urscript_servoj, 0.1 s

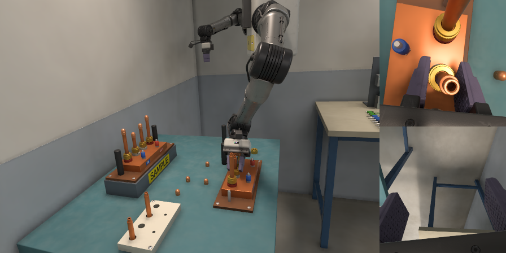R joints 5 102 -13 138 -87 76 -135, 308 -399 413, 0 0 -100, 0 -100 0, 94. L joints 33 69 -105 116 8 -84 -22, 219 469 74, 19 62 -76, 96 -29 0, 31. Torso joints 590. Base. Camera 291 1345 519, 9 -95 -30, -99 -7 -8
servoj([0.0876, 1.7847, -0.2200, 2.4017, -1.5199, 1.3262, -2.3499]) # right
rq_move(0) # right
servoj([0.5834, 1.2071, -1.8311, 2.0175, 0.1325, -1.4580, -0.3780]) # left
rq_move(171) # left
set_torso([0.590])
set_base([0.000, 0.000, 0.0000])

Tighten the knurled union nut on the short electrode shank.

servoj([0.0850, 1.7831, -0.2141, 2.3998, -1.5196, 1.3296, -2.3505]) # right
servoj([0.5691, 1.2839, -1.9392, 2.0308, -0.2706, -1.2430, -0.6107]) # left
rq_move(197) # left
set_base([0.000, 0.000, 0.0001])
